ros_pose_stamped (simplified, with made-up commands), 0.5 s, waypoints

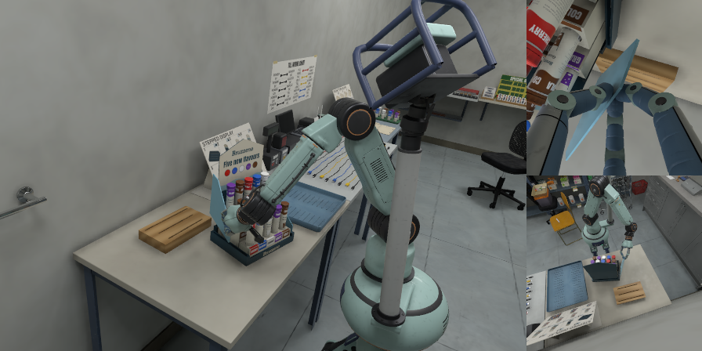R 454 187 168, 63 -41 -66, 54 84 -1, 0, tips 0 -9 146, 5 4 146, -5 4 146. Base. Camera -121 1109 853, 41 -81 -41, -86 -49 11
pose: {position: {x: 0.4539, y: 0.1870, z: 0.1684}, orientation: {x: 0.253, y: 0.876, z: -0.119, w: 0.393}}
gripper: {position: 0.0000}
thumb: {thumb_x: 0.0000, thumb_y: -0.0090, thumb_z: 0.1461}
index: {index_x: 0.0054, index_y: 0.0040, index_z: 0.1457}
middle: {middle_x: -0.0050, middle_y: 0.0041, middle_z: 0.1459}
base: {forward: 0.0000, left: 0.0000, turn_left: 0.000}

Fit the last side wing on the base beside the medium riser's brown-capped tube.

pose: {position: {x: 0.4124, y: 0.1389, z: 0.1210}, orientation: {x: 0.120, y: 0.911, z: -0.052, w: 0.392}}
gripper: {position: 0.0211}
thumb: {thumb_x: 0.0000, thumb_y: 0.0118, thumb_z: 0.1332}
index: {index_x: -0.0183, index_y: -0.0109, index_z: 0.1261}
middle: {middle_x: 0.0198, middle_y: -0.0110, middle_z: 0.1250}
base: {forward: 0.0002, left: 0.0002, turn_left: 0.000}
